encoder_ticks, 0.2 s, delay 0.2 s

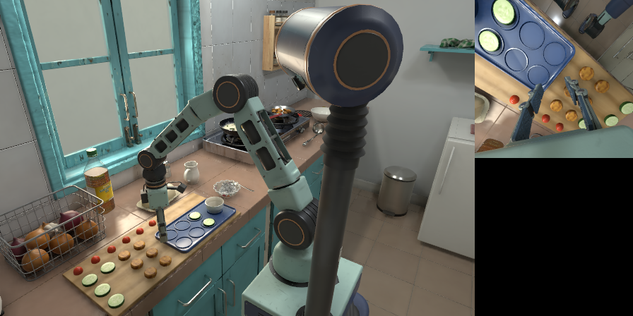R joints 3 29 13 106 -9 47 -38, 498 62 74, -1 0 -100, -80 60 0, 55. Torso joints 319. Base. Camera -209 618 750, 52 -74 -42, -82 -58 0
2082,2376,2201,3255,1944,2578,1615,55,319,0,0,2048

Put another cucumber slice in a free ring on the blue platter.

1968,2451,2205,3133,1932,2625,1725,55,319,0,0,2048
